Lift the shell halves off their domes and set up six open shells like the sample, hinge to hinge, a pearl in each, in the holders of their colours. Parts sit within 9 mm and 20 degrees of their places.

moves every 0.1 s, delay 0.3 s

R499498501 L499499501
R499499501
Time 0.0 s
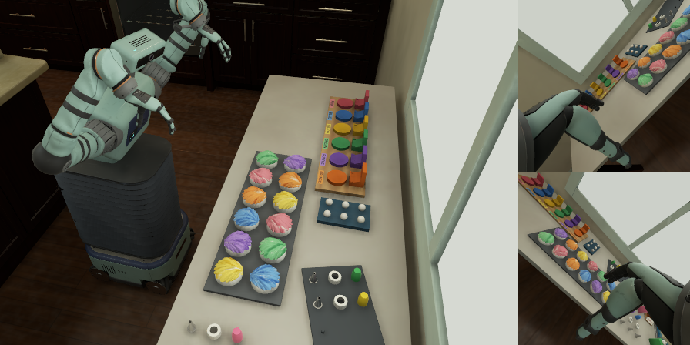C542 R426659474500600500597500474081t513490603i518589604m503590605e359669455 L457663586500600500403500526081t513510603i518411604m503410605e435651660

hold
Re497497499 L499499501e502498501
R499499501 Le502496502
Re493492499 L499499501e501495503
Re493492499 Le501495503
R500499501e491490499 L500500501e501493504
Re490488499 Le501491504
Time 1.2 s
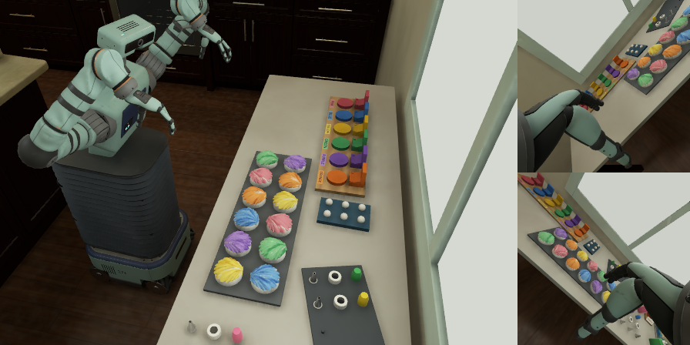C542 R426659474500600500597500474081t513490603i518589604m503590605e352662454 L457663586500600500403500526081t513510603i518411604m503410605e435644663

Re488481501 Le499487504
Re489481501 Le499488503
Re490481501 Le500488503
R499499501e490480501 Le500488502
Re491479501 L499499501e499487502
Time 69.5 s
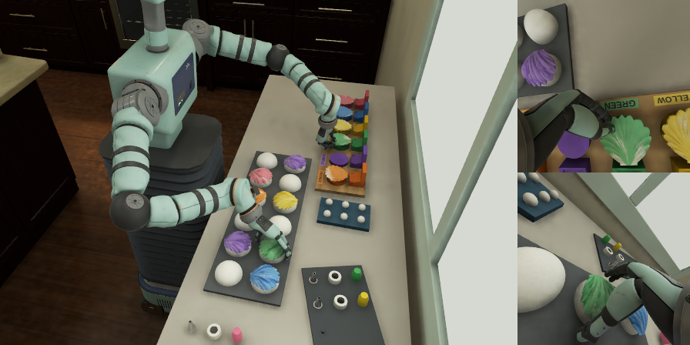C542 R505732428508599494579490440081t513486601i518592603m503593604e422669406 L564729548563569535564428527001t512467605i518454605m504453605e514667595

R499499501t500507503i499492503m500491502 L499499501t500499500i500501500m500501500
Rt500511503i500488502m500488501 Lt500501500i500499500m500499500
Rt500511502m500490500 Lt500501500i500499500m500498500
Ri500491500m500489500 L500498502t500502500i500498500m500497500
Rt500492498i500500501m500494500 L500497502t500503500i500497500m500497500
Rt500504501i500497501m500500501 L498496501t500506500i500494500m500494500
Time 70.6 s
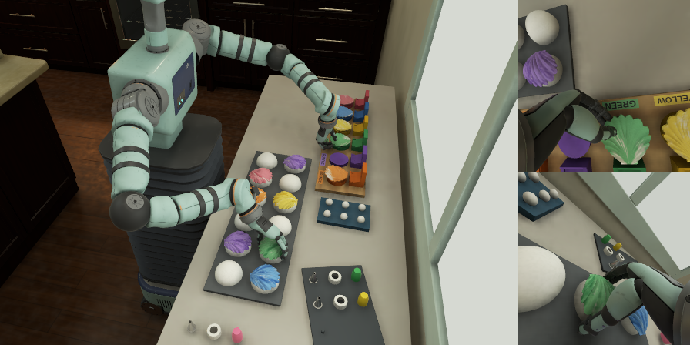C542 R505733428508599494579490440072t513495604i518580605m503580605e422669406 L564728548563569535564428527015t512474605i518447605m504446605e514667595

R500484504501499501500 L496490500499500499500
R501476509503499502500 L493484498497500497500
R504469522506498505500 L485480495493500491500
R507466536510496509500e525487502 L477479492488501484500
R510468545513495512500 L473482491485501480500
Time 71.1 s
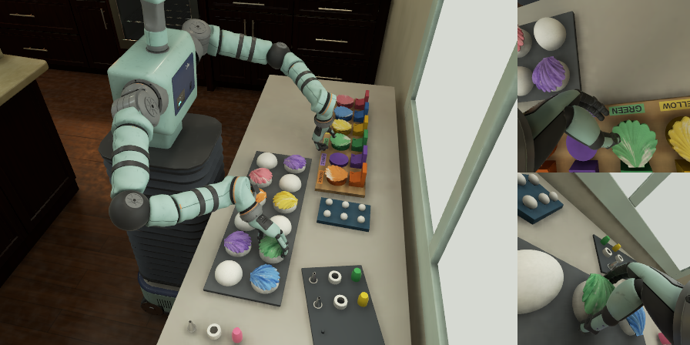C542 R505730428508600495580491440071t513496604i518580605m503580605e422667406 L560725546564568535563427527034t512484605i518438605m504437605e514665597

R511472550515495513500 L472486490484501479500
R512476552515494514500 L472487489483501478500
R513478553516494514500 L471488488482501477500
R512480553516494514500 L471490487482502477500
R511482553516494514500 L472491488482502477500
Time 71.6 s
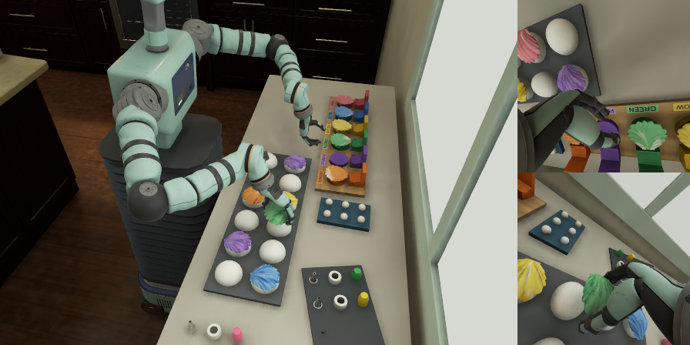C542 R509714448491598514583516447071t513496604i518580605m503579605e436662407 L549715540583552520540420544034t512484605i518438605m504437605e513664610

R511484552515495513500 L473492488482501477500
R511485552515495513500 L473492488483501477500
R511485551515495513500e534506530 L474493487483501477500
R511486551515495513500 L475494487483501477500
R510488552516495513500 L475494486483501476500e487525488
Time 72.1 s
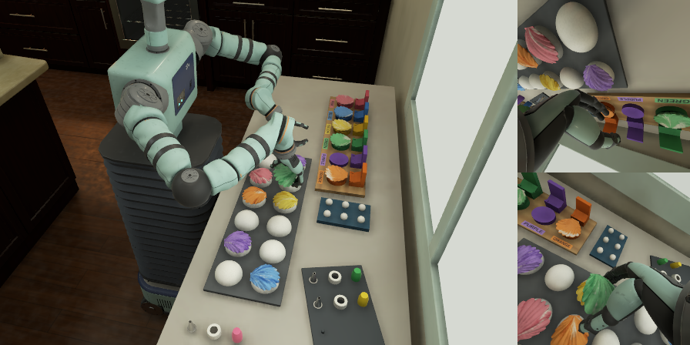C542 R516704478463584539579551466071t513496604i518580605m503579605e458661418 L534709533598517506508430571034t512484605i518438605m504437605e506679616

R510488552516495513500 L476494485483501476500
R510488551515495512500 L477494485484501476500
R510490549514495511500 L479494485485501477500
R508492540512496510500 L484494486487502482500
R505494529509498507500 L490494488490501487500
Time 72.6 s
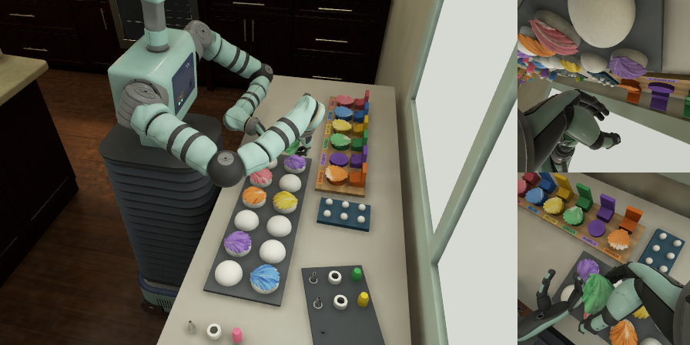C542 R522696508439557555564576493071t513496604i518580605m503579605e476663437 L521704525597476506485460590034t512484605i518438605m504437605e498695610

R502496516505499503500 L497496491495500492500
R500498505502500501500 L501497495
hold
L500499500500500500500
L499499500
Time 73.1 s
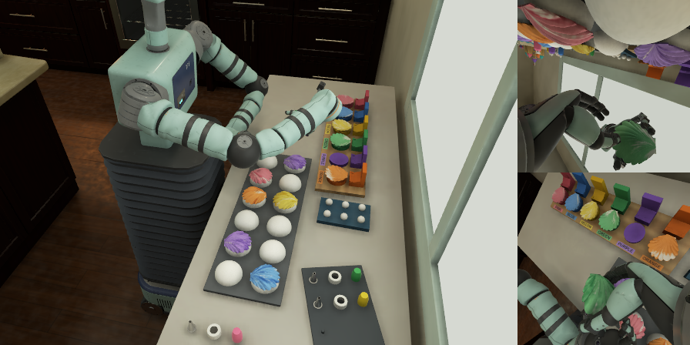C542 R526692527427535559551585512071t513496604i518580605m503579605e485664454 L514701519586451513478486597034t512484605i518438605m504437605e494702601

hold
hold
hold
R498499499
hold
R499499499
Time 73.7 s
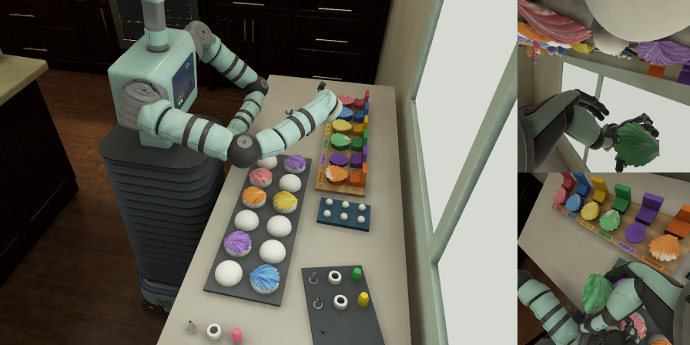C542 R526692527427534560550585513071t513496604i518580605m503579605e485665454 L514701518586450513478487597034t512484605i518438605m504437605e494702601

hold
hold
hold
L503496500501501500500t500492500i500505500m500505500
L508492501501502500500e511487504
L513489503502503501500t500492500i500505500m500506500
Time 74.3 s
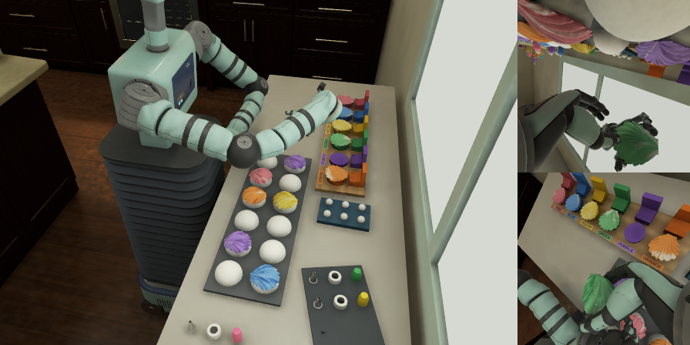C542 R526692527427534560551585513071t513496604i518580605m503579605e485665454 L514701518586450513478487597034t512484605i518438605m504437605e494702601

L515488503502504501500t500494500i500505500m500506500
L511491503t500494500i500505500m500506500
L506494502t500494500i500506500m500506500
L502496500t500494500i500506500m500506500
L500498500501500500500t500494500i500506500m500506500
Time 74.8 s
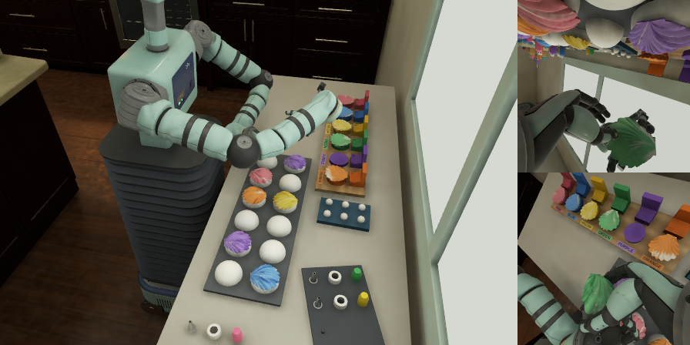C542 R526692527427534560550585513071t513496604i518580605m503579605e485665454 L520697519587451507482484597019t512476605i518443605m504444606e499695604

Lt500494500i500506500m500506500
Lt500494500i500506500m500506500
Lt500497499m500502499
Lt501494497i500504498m500502498
L499498500
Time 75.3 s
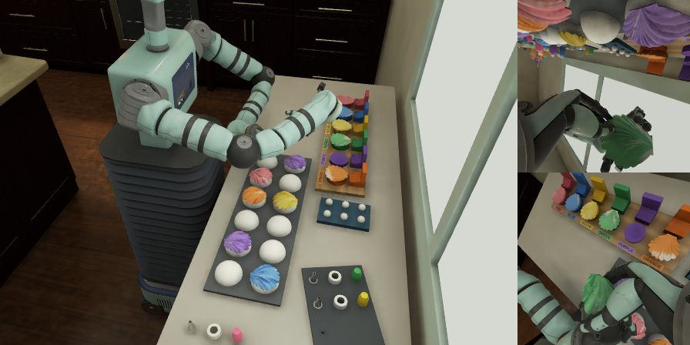C542 R526692527427534560551585513071t513496604i518580605m503579605e485665454 L522696519587451506483483597003t512467605i518452606m504453606e500693605

Li500502498
Rt501504501i499497500
Rt500501500i500499500m500499500
R499498500t500499500i500501500m500501500
Rt500499500i501501500m500502500
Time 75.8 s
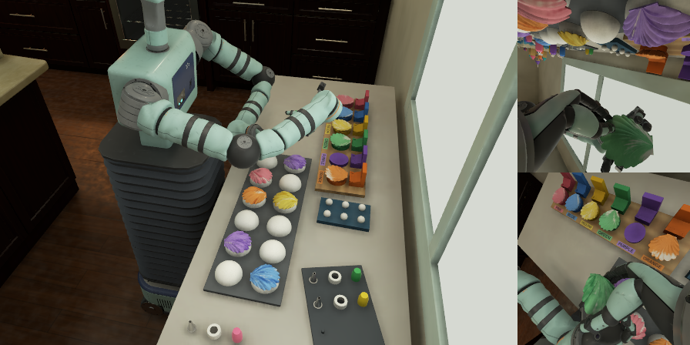C542 R526692527427534560551585513071t513496604i518580605m503579605e485665454 L522696519587451507483483597001t513467605i518453605m504454605e500693605

Rt500498500i500502500m500502500
R500498499t500498500i500502500m500503500 L498499501
R502497496t500495499i500503500m500506500 L498499501499500500500
R505496488498501499500t500493497i500510497m500511498 L499500503498499501500
R506495477496502497500t500495498 L501500506497499503500
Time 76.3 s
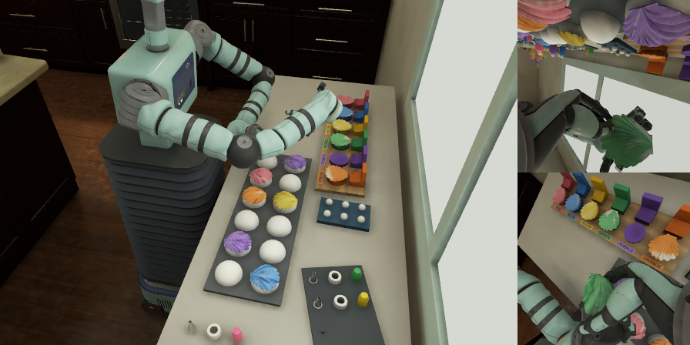C542 R526692527427534560551585513075t513494604i518582605m503581605e485665454 L522696519587451507483483597001t513467604i518453605m504454605e500693605

R502498461493503494500e491496476 L510500509493498506500
R496501447488505492500e483497463 L519499511488497508500
R491504441486507491500 L524499511486497509500
R488506440485507490500 L527499511486496510500
R485508441484507490500 L529498511486496511500e500498504
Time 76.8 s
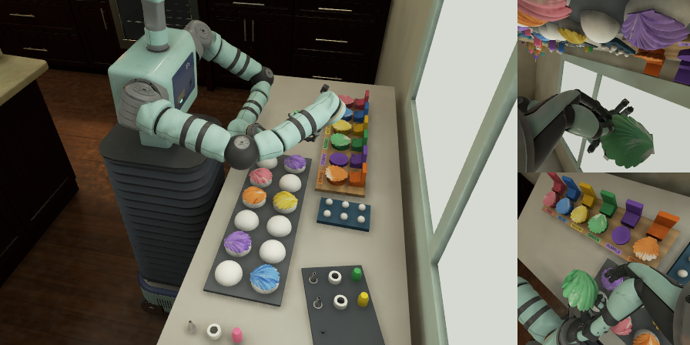C542 R529691516431541559555583506081t513487602i518592602m503592604e483662448 L524697522589456511482488598001t513466604i518453605m504454605e499694607

R484508441484507490500 L530499511485496511500e501497504
R484509442484507490500 L531499511485496511500e500498503
R483510443484507490500 L531499511485496511500e501499503
R482510443484507490500 L531499511485496511500e502498502
R482510443484507490500 L531499511485496511500
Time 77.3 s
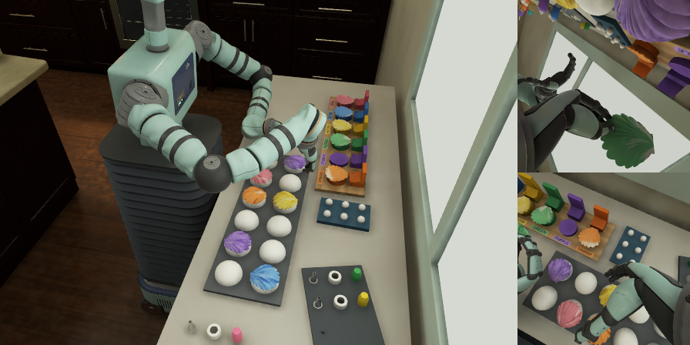C542 R523696482450569552568569475081t513487602i518592602m503593603e466659424 L540698528594479527475511596001t513466604i518453605m504454605e498695611

R482511444484508489500 L532498511485496511500
R481512445484508489500 L532500511485497511500t499495499i499504499
R482512446484507490500 L532500511485497511500
R482513446484507490500 L532501511485496511500e506492498
R482514447484508490500 L532502511486496511500
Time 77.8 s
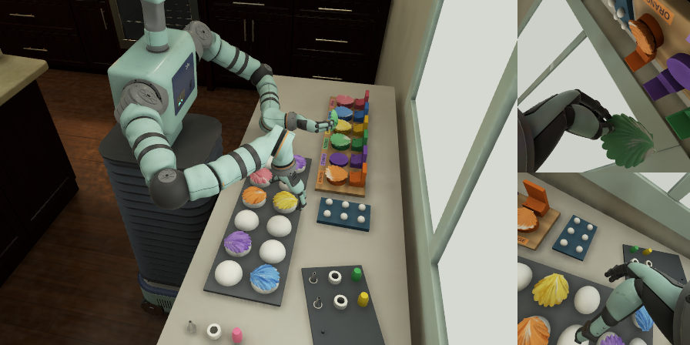C542 R515703453470588536573545449081t513487602i518593602m503593603e443656409 L557699534593506536464529589001t513466604i518453605m504454605e499694612

R481516448484508490500 L531503511486496511500
R482517451485507491500 L529506511486497510500
R484517457487506492500 L526508510488497508500
R489515471491504494500 L518510507492498506500
R494512485495502497500 L509511504496499503500
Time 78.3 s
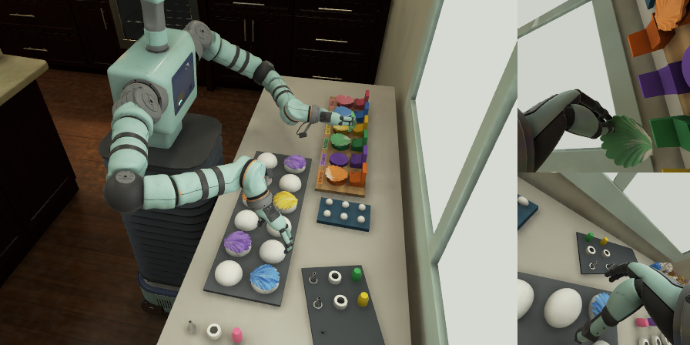C542 R504712418495600507569509428081t513487602i518593602m503593603e422651403 L577702540585539536448544573001t512467605i517453605m504454605e501690611

R497508495 L503508503498500501500
R499503500 L500503502
hold
hold
hold
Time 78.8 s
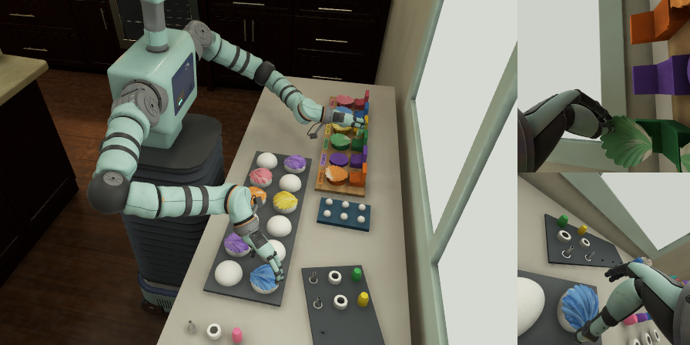C542 R500721403503600493565492424081t513487602i518593602m503593603e416652403 L586708542579552532442548565001t512467605i517453605m504454605e502690609

hold
R500498502
R500497502
hold
R499498502
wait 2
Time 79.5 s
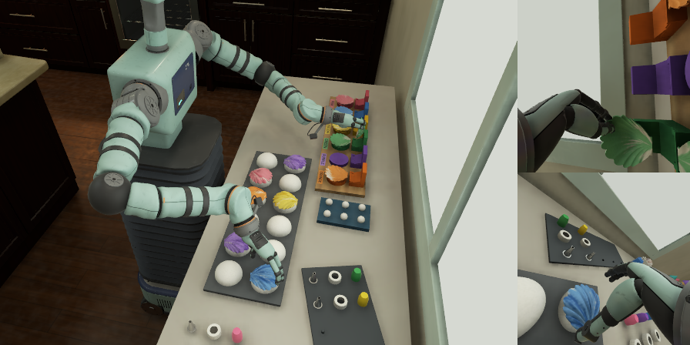C542 R500721403503600493565492424081t513487602i518593602m503593603e416652403 L586708542579552532442548565001t512467605i517453605m504454605e502690609

R499502501500500499500 L499501502500499500500
R499507501 L500504501500498501500
R499513501500499499500 L500508501500498502500
R500519501 L500510501500498501500e501501494
R499519501500500499500 L500510501
